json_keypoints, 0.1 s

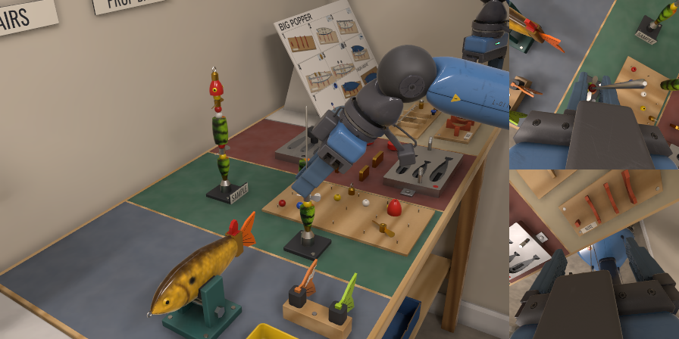R 496 32 122, 0 0 -100, 0 -100 0, 94. L 431 623 124, 49 37 -79, 61 -79 0, 22. Base. Camera -66 1063 489, 73 -51 -46, -59 -80 -6
{"right": {"points": [496.0, 32.1, 241.6, 495.9, 89.0, 121.6, 495.9, -25.0, 121.6]}, "left": {"points": [372.2, 577.9, 218.7, 443.5, 606.2, 124.1, 417.9, 639.6, 124.1]}, "base": [0.0, 0.0, 0.000]}

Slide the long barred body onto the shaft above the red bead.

{"right": {"points": [496.1, 32.1, 241.4, 496.1, 89.0, 121.4, 496.1, -25.0, 121.4]}, "left": {"points": [358.1, 563.8, 229.3, 435.5, 584.2, 134.6, 397.7, 633.5, 134.7]}}
